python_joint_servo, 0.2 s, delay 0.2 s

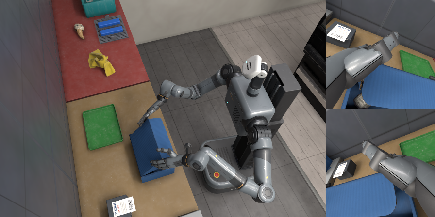R joints 36 16 -15 117 40 -85 81, 592 8 1028, -2 85 -52, 97 -11 -22, 50, tips 94 75 65, 33 142 98, 6 141 113, -19 118 116. L joints 14 73 -4 131 69 -54 99, 567 192 1030, 21 -83 -52, -90 -37 23, 49, tips 93 -76 65, 33 -140 100, 6 -143 111, -20 -131 109. Torso joints 552. Base. Camera 666 787 2343, -9 -55 -83, -98 18 -2
right.servo_j([0.632, 0.272, -0.260, 2.043, 0.700, -1.476, 1.413])
right.gripper.move(0.050)
right.move_thumb(0.094, 0.075, 0.065)
right.move_index(0.033, 0.142, 0.098)
right.move_middle(0.006, 0.141, 0.113)
right.move_ring(-0.019, 0.118, 0.116)
left.servo_j([0.253, 1.275, -0.071, 2.287, 1.198, -0.936, 1.726])
left.gripper.move(0.049)
left.move_thumb(0.093, -0.076, 0.065)
left.move_index(0.033, -0.140, 0.100)
left.move_middle(0.006, -0.143, 0.111)
left.move_ring(-0.020, -0.131, 0.109)
torso.move(0.552)
base.move(0.000, 0.000, 0.000)

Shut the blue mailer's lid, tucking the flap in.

right.servo_j([0.687, 0.360, -0.252, 1.989, 0.876, -1.548, 1.158])
right.gripper.move(0.053)
right.move_index(0.033, 0.143, 0.097)
right.move_middle(0.006, 0.148, 0.105)
right.move_ring(-0.019, 0.117, 0.117)
left.servo_j([0.309, 1.337, -0.081, 2.218, 1.428, -1.004, 1.344])
left.gripper.move(0.050)
left.move_index(0.033, -0.140, 0.099)
left.move_middle(0.006, -0.143, 0.110)
left.move_ring(-0.020, -0.126, 0.113)
